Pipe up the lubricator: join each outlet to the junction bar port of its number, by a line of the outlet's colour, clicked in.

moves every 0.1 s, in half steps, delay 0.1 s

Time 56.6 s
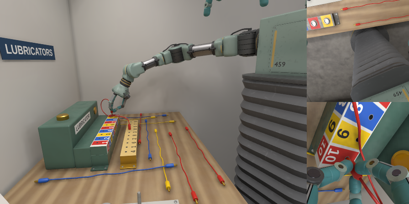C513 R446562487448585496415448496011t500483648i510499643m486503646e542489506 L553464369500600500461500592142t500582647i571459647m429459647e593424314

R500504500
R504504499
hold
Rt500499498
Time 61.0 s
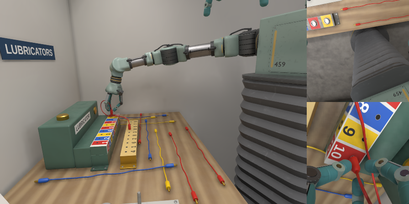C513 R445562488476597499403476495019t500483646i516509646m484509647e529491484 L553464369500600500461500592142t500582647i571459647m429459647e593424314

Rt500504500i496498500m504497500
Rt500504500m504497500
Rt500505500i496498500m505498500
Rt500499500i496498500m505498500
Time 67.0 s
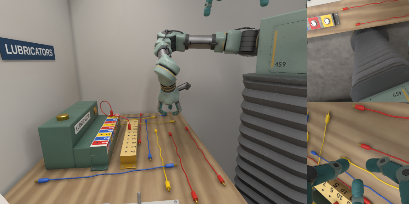C513 R523558443509580560487560421028t500478647i519511646m481511647e524477469 L553464369500600500461500592142t500582647i571459647m429459647e593424314

R507594509530474498500e496588428
R505576509520484501500e502576455
R503552508510492503500
R503526506504496501500
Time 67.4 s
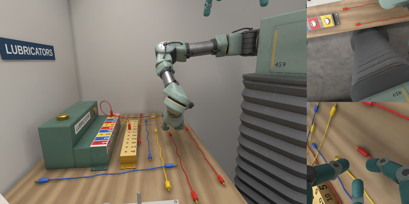C513 R525575444500566575500575434028t500478647i519511646m481511647e522492455 L553464369500600500461500592142t500582647i571459647m429459647e593424315

hold
R504498499
hold
hold
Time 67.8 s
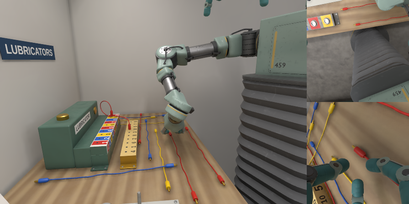C513 R525578445498564577501577436028t500478647i519511646m481511647e522495454 L553464369500600500461500592142t500582647i571459647m429459647e593424315

hold
hold
R500498500
R498498500
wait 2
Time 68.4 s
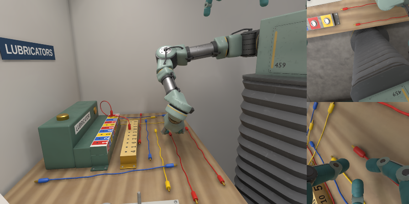C513 R524578445498564577501577436028t500478647i519511646m481511647e522496454 L553464369500600500461500592142t500582647i571459647m429459647e593424315

hold
R504502516500496500500t500503500i498499500m503499500
R505508534500492500500t500507498i492496497m509495496
R508518553500488500500t500502500i498499500m502499500
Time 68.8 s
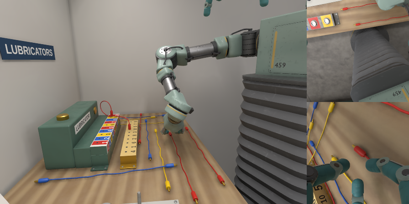C513 R524579447497564577503577436022t500481646i517509646m484510646e522496456 L553464369500600500461500592142t500582647i571459647m429459647e593424315

R507528562500486500500
R506536554500488500500
R504540540500490500500
R503534520
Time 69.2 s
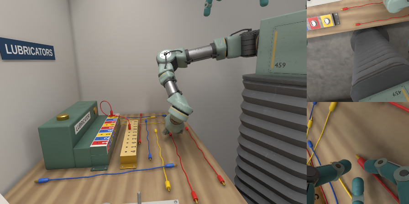C513 R525584456492564576507577436022t500481646i516509646m484510647e524499462 L553464369500600500461500592142t500582647i571459647m429459647e593424315

R501528510
hold
hold
hold
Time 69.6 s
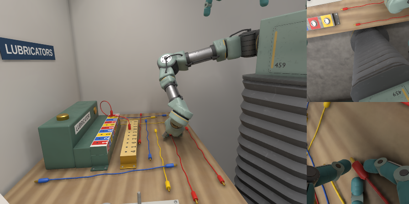C513 R525589458491564576508577436021t500481646i516508646m484508646e525504464 L553464369500600500461500592142t500582647i571459647m429459647e593424315

Ri501502500
Ri501502501m499503500
Rt500502500i490496500m509496500
Ri484492493m517492492
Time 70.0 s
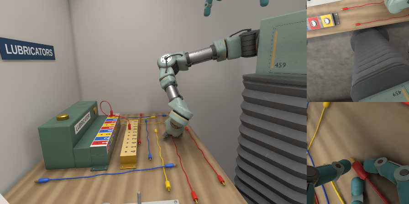C513 R525589458491564576508577436021t500481647i516508646m484508646e525504465 L553464369500600500461500592142t500582647i571459647m429459647e593424315

Rm515492493
R504498499i488497493m513496493
Ri489501495m512500495
Ri490502496
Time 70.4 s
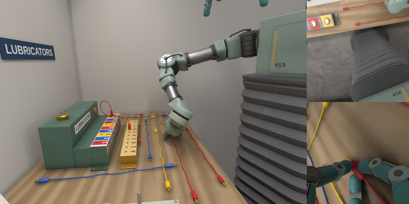C513 R525589458491564576508577436012t500483647i512502645m488503645e525504465 L553464369500600500461500592142t500582647i571459647m429459647e593424315

Ri489501496
hold
hold
hold
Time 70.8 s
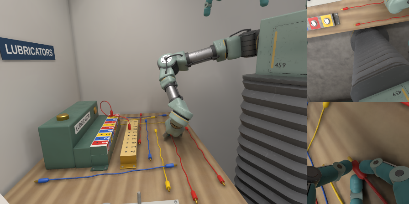C513 R525589458491564576508577436013t500483647i513504645m488504646e525504465 L553464369500600500461500592142t500582647i571459647m429459647e593424315

Ri481493488m518492488
Ri480492488
Ri481493488
Ri483497491m518497490
Rt500501500i483499491
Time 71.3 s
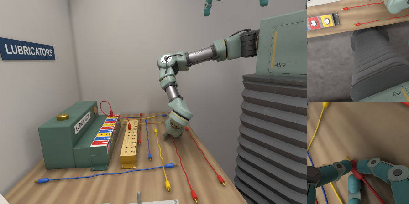C513 R525589458491564576508577436012t500482647i512500644m488500644e525504465 L553464369500600500461500592142t500582647i571459647m429459647e593424315

Rt500502500
Rt500503499
hold
hold
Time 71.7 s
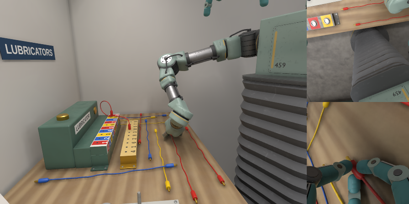C513 R525589458491564576508577436011t500483647i512500644m488501644e525504465 L553464369500600500461500592142t500582647i571459647m429459647e593424315

R502488500
R502480500
R502464500e497478505
R502454498e497474505
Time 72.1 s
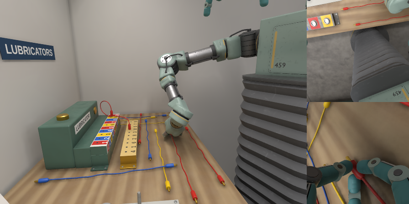C513 R525588458491564576508577436011t500483647i512500644m488501644e525502465 L553464369500600500461500592142t500582647i571459647m429459647e593424315

R504444497
R504444497
R504460499
R502478500
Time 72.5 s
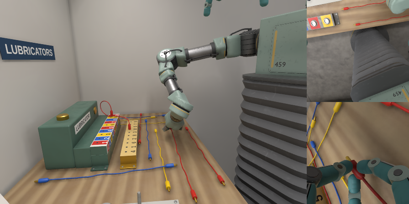C513 R525579458491565576508576436011t500483647i512500644m488501644e524496466 L553464369500600500461500592142t500582647i571459647m429459647e593424315

R502492500
hold
hold
R505496521
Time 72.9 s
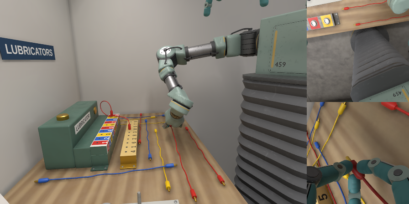C513 R525578458491564576508576436011t500483647i512500644m488501644e524495466 L553464369500600500461500592142t500582647i571459647m429459647e593424315

R509494547498504500500
R512490583488510500500
R513488605475516497500
R514486625461524498500
